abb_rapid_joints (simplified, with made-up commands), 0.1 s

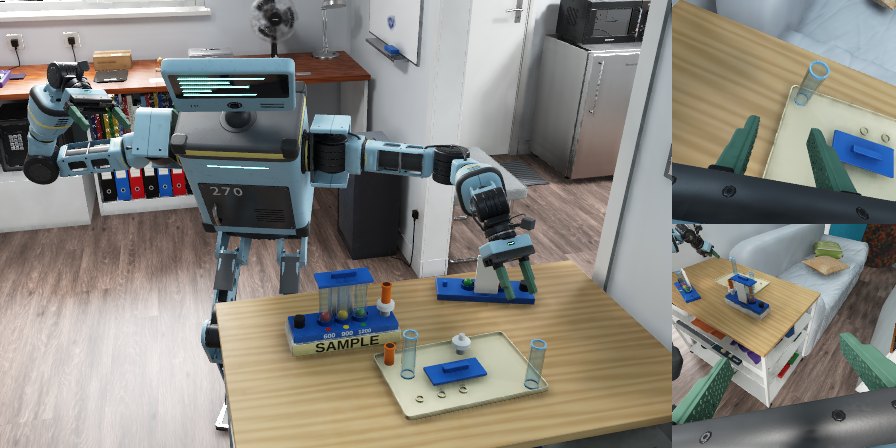R joints 65 75 39 132 -54 85 -2, 305 -296 423, 58 69 -42, 81 -53 25, 110. L joints 121 85 -85 77 -109 55 26, 562 719 160, 60 33 -73, 48 -88 0, 50. Torso joints 337. Base. Camera 1865 409 975, -89 -7 -46, -9 100 1
T_ROB_R: MoveAbsJ [65.4,74.9,38.9,132.2,-53.9,84.8,-2.4], v10, fine, tool0;
T_ROB_R: g_MoveTo 110.0;
T_ROB_L: MoveAbsJ [121.4,84.7,-84.6,77.3,-109.1,54.8,26.2], v10, fine, tool0;
T_ROB_L: g_MoveTo 49.8;
Set_torso [336.5];
Set_base [0.0,0.0,0.0];

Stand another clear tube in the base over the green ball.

T_ROB_R: MoveAbsJ [65.3,74.8,38.9,132.3,-53.9,84.9,-2.4], v10, fine, tool0;
T_ROB_L: MoveAbsJ [122.6,74.6,-87.9,64.7,-112.0,52.2,29.9], v600, fine, tool0;
